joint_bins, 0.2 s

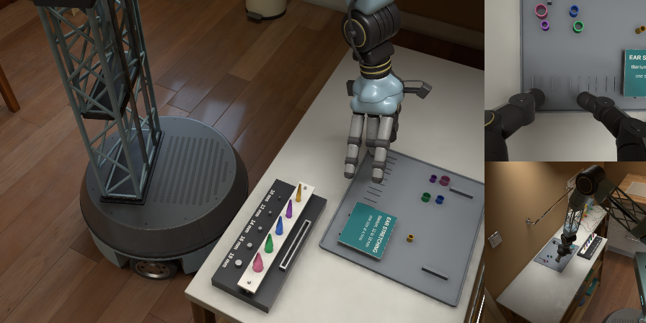R joints 32 55 1 111 17 -6 66, 637 -354 94, 27 -18 -94, -43 -90 5, 40, tips 0 -38 176, 30 125 157, 0 25 178, -30 122 160. Torso joints 666. Base. Camera 406 -1126 881, -7 66 -75, 100 10 0

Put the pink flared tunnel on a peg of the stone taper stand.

116 140 118 91 125 170 121 50 128 129 128 128 128 128 128 127 128 128 128 128 128 128 128 128
